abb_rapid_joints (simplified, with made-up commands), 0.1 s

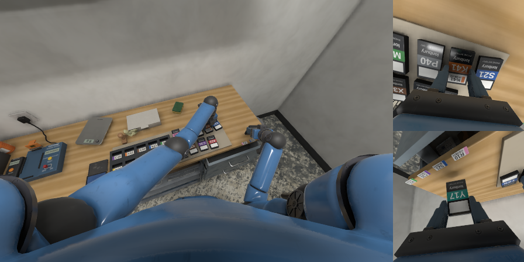R joints 28 -5 123 19 -77 -23, 506 -364 112, 71 -3 -71, 4 100 0, 51. L joints -32 46 45 0 -91 -126, 592 -107 38, 0 0 -100, 38 -93 0, 45. Torso joints 652. Base. Camera 100 -4 764, 54 -3 -84, -6 -100 0
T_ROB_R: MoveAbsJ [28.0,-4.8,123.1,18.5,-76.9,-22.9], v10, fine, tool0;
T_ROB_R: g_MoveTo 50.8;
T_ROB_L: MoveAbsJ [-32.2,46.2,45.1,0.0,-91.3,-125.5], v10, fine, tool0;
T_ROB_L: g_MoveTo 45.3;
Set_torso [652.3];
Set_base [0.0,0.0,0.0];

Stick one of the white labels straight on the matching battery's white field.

T_ROB_R: g_MoveTo 40.9;
T_ROB_L: MoveAbsJ [-32.2,45.9,46.5,0.0,-92.4,-125.5], v60, fine, tool0;
T_ROB_L: g_MoveTo 13.2;
Set_base [0.0,-0.1,0.0];
